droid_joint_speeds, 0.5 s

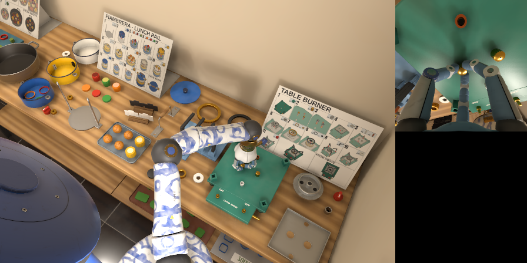R joints -42 66 -73 88 66 76 109, 581 7 917, 0 1 -100, -85 -52 0, 12, tips 0 -13 147, 16 2 146, -5 12 145. Torso joints 551. Base. Camera -85 -157 2079, 50 29 -81, 50 -86 1

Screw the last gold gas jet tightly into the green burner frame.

[-0.03, 0.07, -0.09, 0.02, 0.09, 0.05, 0.80, 1.00, 0.002, 0.001, 0.000, -0.004, 0.015, 0.001, -0.007, -0.008, -0.001, 0.000, 0.000, 0.000, 0.000]
